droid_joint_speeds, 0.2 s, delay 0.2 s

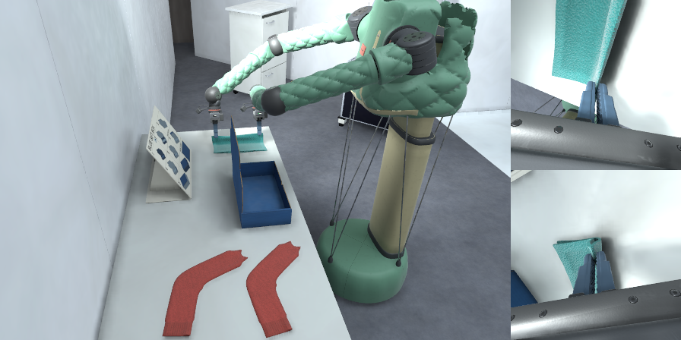R joints 62 48 -85 87 89 -59 36, 807 -270 53, 1 36 -93, -4 -93 -36, 5. L joints 70 -7 -107 83 72 -94 92, 578 -262 56, 1 36 -93, -4 -93 -36, 5. Torso joints 850. Base. Camera 881 1547 1013, -13 -83 -55, -99 15 0

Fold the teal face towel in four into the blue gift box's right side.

[-0.10, 0.01, 0.07, -0.11, 0.18, 0.05, -0.24, 0.76, -0.05, -0.13, -0.05, -0.20, -0.04, -0.04, -0.03, 0.76, 0.002, 0.000, 0.000, 0.00]
